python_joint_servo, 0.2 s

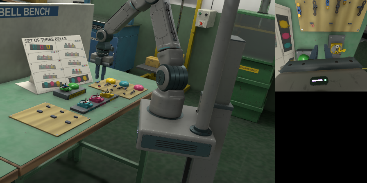R joints 61 28 23 114 -16 42 -99, 396 -306 82, -1 0 -100, -94 33 1, 21. Torso joints 482. Base. Camera 225 1330 595, -2 -95 -32, -99 -3 15
arm.servo_j([1.061, 0.492, 0.398, 1.984, -0.281, 0.725, -1.726])
arm.gripper.move(0.021)
torso.move(0.482)
base.move(0.000, 0.000, 0.000)

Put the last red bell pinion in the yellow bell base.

arm.servo_j([1.123, 0.575, 0.417, 1.879, -0.324, 0.753, -1.792])
